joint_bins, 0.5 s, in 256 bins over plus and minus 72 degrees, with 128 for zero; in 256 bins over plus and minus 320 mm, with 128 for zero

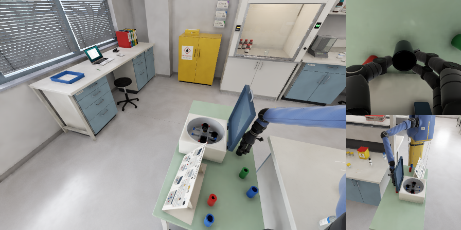R joints 80 66 -119 77 -46 10 -45, 689 -688 108, 6 12 -99, -86 51 1, 42, tips 0 -33 176, 15 33 178, -15 30 178. Torso joints 911. Base. Head -11 40. Camera 140 -27 1016, 75 -14 -65, -19 -98 -1

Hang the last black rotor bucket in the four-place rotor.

129 129 128 129 127 128 128 46 128 128 128 128 128 128 128 128 128 128 128 128 128 128 128
